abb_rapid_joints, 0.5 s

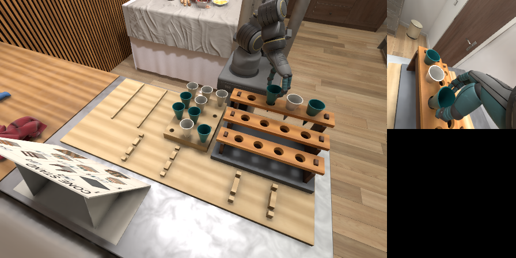R joints 39 -24 44 125 51 50 -60, 387 148 240, 0 1 -100, 75 66 0, 48, tips 13 7 105, 18 67 105, 4 67 106. Torso joints 515. Base. Camera 955 96 636, -59 -24 -77, -39 92 1
MoveAbsJ [38.9,-24.3,43.8,125.4,50.7,50.2,-60.2], vmax, fine, tool0;
g_MoveTo 47.6;
Set_thumb [13.3,6.9,104.7];
Set_index [18.2,67.2,105.5];
Set_middle [3.6,66.9,105.9];
Set_torso [515.4];
Set_base [0.0,0.0,0.0];

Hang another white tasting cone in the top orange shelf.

MoveAbsJ [40.7,-18.6,21.3,127.0,46.7,71.0,-97.2], vmax, fine, tool0;
g_MoveTo 57.2;
Set_thumb [12.3,4.4,104.8];
Set_index [18.2,73.8,105.5];
Set_middle [3.7,74.3,105.9];
Set_base [0.1,0.0,0.0];
